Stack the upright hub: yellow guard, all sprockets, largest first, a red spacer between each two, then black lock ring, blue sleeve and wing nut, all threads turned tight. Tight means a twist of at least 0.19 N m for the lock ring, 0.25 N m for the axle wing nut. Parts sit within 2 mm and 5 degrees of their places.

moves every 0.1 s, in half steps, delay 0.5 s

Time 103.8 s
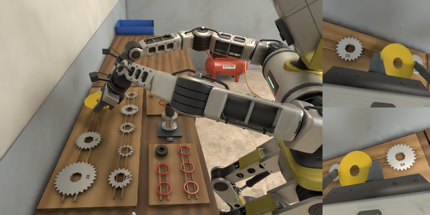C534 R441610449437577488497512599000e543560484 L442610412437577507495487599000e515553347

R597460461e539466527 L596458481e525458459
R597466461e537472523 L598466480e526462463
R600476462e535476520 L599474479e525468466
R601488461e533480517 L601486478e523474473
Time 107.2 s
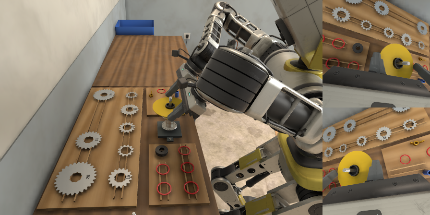C534 R504608430437577490497510599000e562546501 L505608394437578508495485599000e524535326

R502512489
L499502510
hold
hold
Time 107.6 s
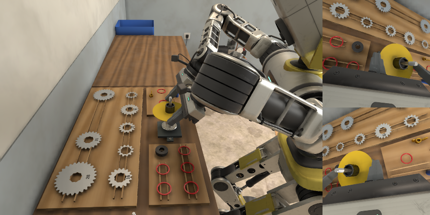C534 R504613430437577490497510599000e561547501 L506613394437578508495485599000e522538327

R502500499 L501500502
R502500506 L500498493
R501498516 L502496484503502501500
R499492520500500500500 L501492480
R500474514 L500476486e516482477
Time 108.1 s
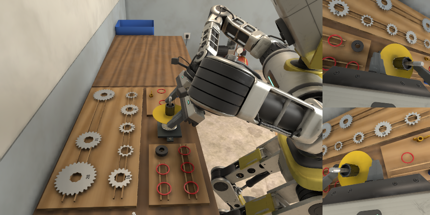C534 R504614430437577490497510599000e560548500 L506614394437577508494485599000e521539328

R501456504 L500454493
R501432502 L502432499
R498418501e526458499 L499418498
R500426500e525462498 L499426498
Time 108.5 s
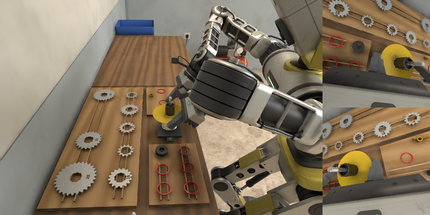C534 R504613432437577489496511599000e563549504 L506614392437577510496483599000e522539323

R500444500e518476498 L502444499
R498470501 L500470500
R498490501
hold
